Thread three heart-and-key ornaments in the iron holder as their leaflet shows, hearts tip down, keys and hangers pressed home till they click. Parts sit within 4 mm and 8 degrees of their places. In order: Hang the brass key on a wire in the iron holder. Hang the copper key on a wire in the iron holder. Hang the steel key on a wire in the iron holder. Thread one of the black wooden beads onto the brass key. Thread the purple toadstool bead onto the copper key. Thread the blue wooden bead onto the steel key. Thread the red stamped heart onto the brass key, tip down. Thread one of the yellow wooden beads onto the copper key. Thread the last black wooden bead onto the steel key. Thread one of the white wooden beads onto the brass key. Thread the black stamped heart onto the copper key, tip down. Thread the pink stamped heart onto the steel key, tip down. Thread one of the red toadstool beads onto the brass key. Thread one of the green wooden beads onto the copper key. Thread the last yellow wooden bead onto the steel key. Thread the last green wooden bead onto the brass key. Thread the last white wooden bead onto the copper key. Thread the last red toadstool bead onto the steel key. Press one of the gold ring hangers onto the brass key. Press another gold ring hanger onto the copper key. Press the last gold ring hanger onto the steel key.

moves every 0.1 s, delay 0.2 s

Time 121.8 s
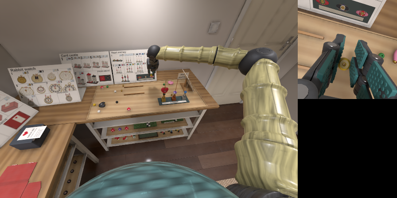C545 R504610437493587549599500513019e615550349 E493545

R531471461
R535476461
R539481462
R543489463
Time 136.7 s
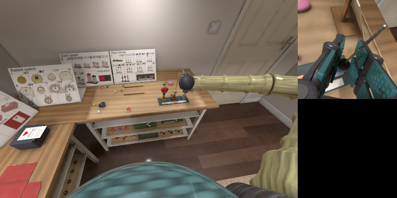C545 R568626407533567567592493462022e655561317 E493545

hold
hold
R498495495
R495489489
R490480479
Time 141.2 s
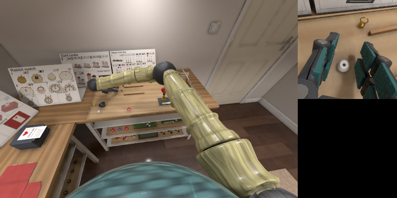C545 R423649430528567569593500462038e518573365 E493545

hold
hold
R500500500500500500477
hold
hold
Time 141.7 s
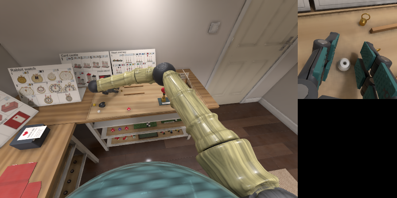C545 R423650430528567569593500462038e518574365 E493545

hold
hold
hold
R500498500500500500494
R500492500
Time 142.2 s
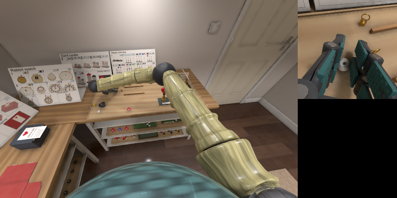C545 R423650430528567569593500462019e518574365 E493545

R503482499
R507471497e512483503
R515463492
R526461487
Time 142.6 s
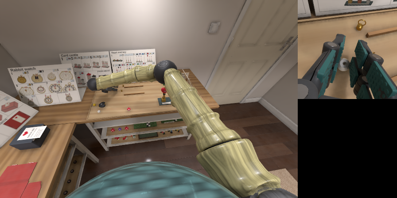C545 R424644430528567569593500462019e519571365 E493545

R536462484501499500500
R541465482
R544468481
R546472480
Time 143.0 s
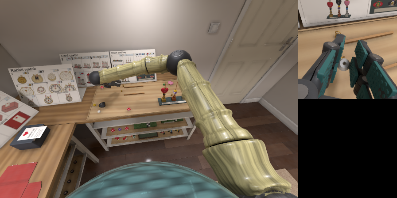C545 R436628424526566570593501464019e533560367 E493545

R548474480
R549476481
R550478481
R550479481499502500500
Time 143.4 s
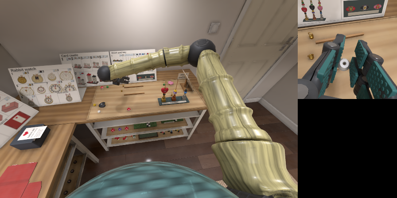C545 R456615415526566570593501464019e555549366 E493545

R551481481
R552483481
R553484482499501499500
R553485483e553491480
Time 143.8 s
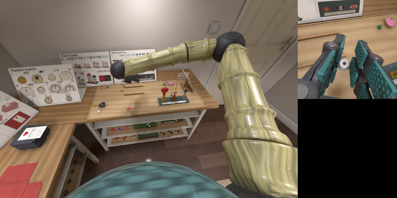C545 R479606407527566570593501463019e577541362 E493545

R553486483e554494477
R554487483499502500500e553496475
R551488485
R546492487
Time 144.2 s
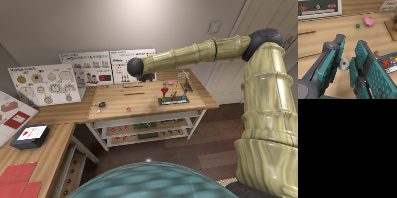C545 R502598399527567569593501463019e601537353 E493545

R536495491
R523498495500500499500
R512501498
hold
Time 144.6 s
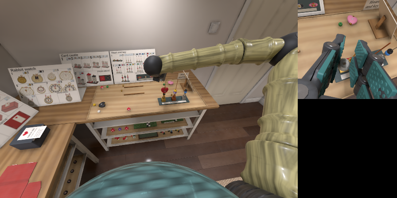C545 R519594394528567569593501462019e620537342 E493545

R501501500
hold
hold
hold
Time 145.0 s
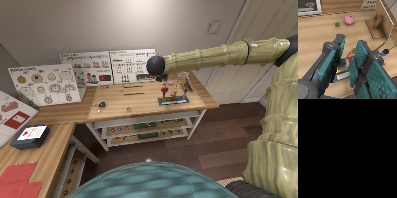C545 R522595394528567569592500462019e624537340 E493545

R503501504
R507501509
R512502514
R515503517
R511504513500500500500
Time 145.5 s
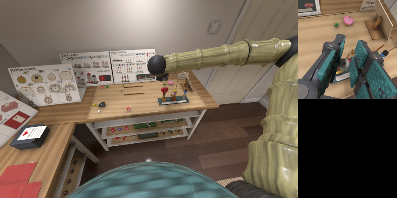C545 R523595396528567569592500462019e625537340 E493545

R505506507
R502507502
R501508500
R500508500
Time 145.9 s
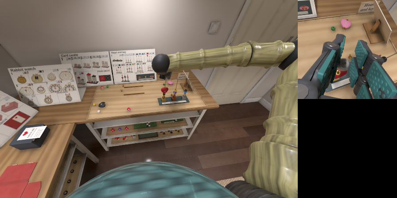C545 R528596401528567569592500462019e628539338 E493545

R499507500
hold
hold
hold
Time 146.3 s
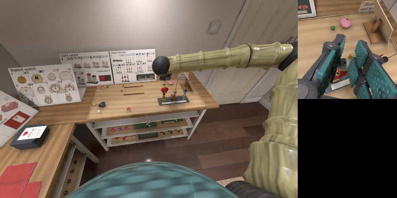C545 R528598401528567569592500462019e628540338 E493545

hold
R497498497
R494494493
R490491488
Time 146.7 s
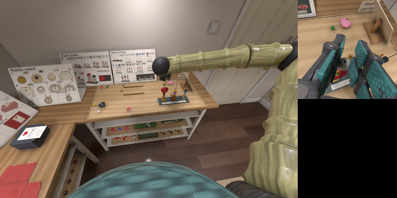C545 R528599401528567569592500462019e628540338 E493545

R487491485
R486495486
R489498489
R494501494
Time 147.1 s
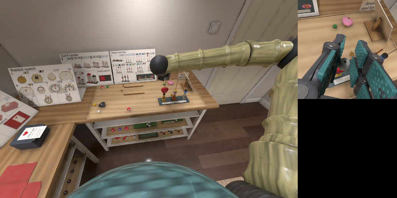C545 R524595397528567569593500462019e626537339 E493545

hold
hold
hold
R503501504501500499500
